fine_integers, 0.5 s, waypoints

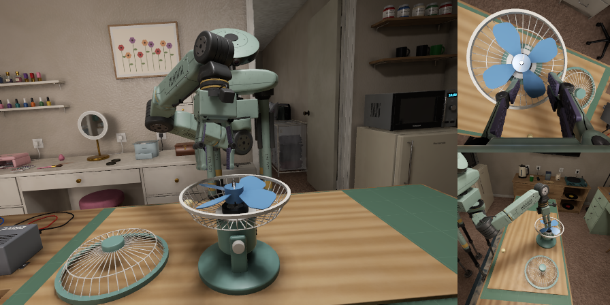R 764 -21 239, 26 -2 -97, 42 -90 13, 52. Base. Camera 1278 49 366, -98 -8 -21, -7 100 -6
76434,-2095,23871,29584,6881,3802,5200,0,0,0

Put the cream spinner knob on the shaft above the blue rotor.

60363,-11595,17202,27929,6365,5642,5201,-3,2,1
